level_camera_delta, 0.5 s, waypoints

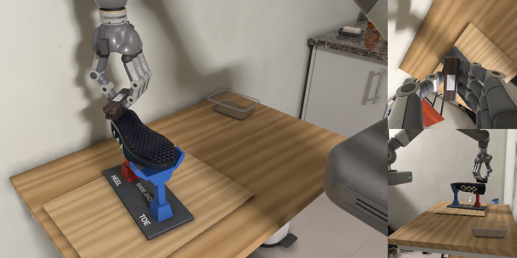R -180 344 786, -1 100 1, 97 1 -24, 28, tips 0 -29 175, 30 22 178, 0 22 177, -30 22 178. Base. Camera 588, 0 49 87, 100 1 0

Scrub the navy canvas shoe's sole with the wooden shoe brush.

R489508518499500499486t500523492i500486495m500487495r500487496 B500500500
